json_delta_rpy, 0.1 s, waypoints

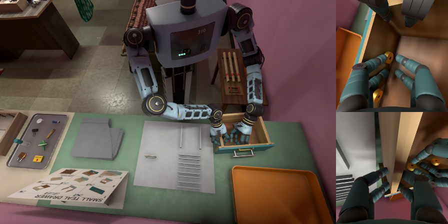R 479 62 93, 49 15 -86, 20 94 27, 8, tips 18 -13 130, 19 11 130, -19 13 130, -19 -11 130. L 507 154 59, 45 -49 -74, -87 -6 -49, 17, tips 19 15 131, 19 -18 132, -19 -15 131, -19 15 131. Base. Camera 652 -253 947, -47 9 -88, 30 95 -6

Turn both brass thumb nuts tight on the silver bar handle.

{"right": {"position": {"x": 1.6, "y": 5.9, "z": -2.4}, "rotation": {"roll": 0.6, "pitch": 0.4, "yaw": 1.4}, "grip": 0.00, "thumb": {"thumb_x": 0.2, "thumb_y": 24.8, "thumb_z": -13.5}, "index": {"index_x": 0.0, "index_y": -35.0, "index_z": -25.1}, "middle": {"middle_x": 0.0, "middle_y": -34.5, "middle_z": -23.2}, "ring": {"ring_x": 0.0, "ring_y": 36.2, "ring_z": -24.3}}, "left": {"position": {"x": -2.0, "y": -4.6, "z": -7.5}, "rotation": {"roll": 0.6, "pitch": 0.9, "yaw": -1.1}, "grip": 0.02, "thumb": {"thumb_x": 0.0, "thumb_y": -0.6, "thumb_z": 0.0}, "index": {"index_x": 0.0, "index_y": 15.2, "index_z": -3.9}, "middle": {"middle_x": 0.0, "middle_y": 0.2, "middle_z": 0.3}, "ring": {"ring_x": 0.0, "ring_y": -0.4, "ring_z": 0.3}}}
